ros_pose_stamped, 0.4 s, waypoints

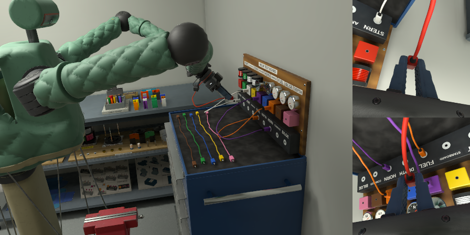R 836 -124 172, 61 -33 -72, 47 88 0, 14. L 890 197 196, 68 12 -72, -17 99 0, 14. Camera 293 -1282 587, 22 90 -37, 96 -28 -10
right_pose: {position: {x: 0.8363, y: -0.1239, z: 0.1719}, orientation: {x: 0.222, y: 0.901, z: -0.091, w: 0.362}}
right_gripper: {position: 0.0139}
left_pose: {position: {x: 0.8904, y: 0.1968, z: 0.1959}, orientation: {x: -0.078, y: 0.925, z: 0.034, w: 0.370}}
left_gripper: {position: 0.0138}

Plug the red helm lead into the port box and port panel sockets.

right_pose: {position: {x: 0.8911, y: -0.0417, z: 0.1021}, orientation: {x: 0.087, y: 0.924, z: -0.035, w: 0.371}}
right_gripper: {position: 0.0000}
left_pose: {position: {x: 0.9228, y: 0.1452, z: 0.1699}, orientation: {x: 0.063, y: 0.925, z: -0.027, w: 0.373}}
left_gripper: {position: 0.0000}
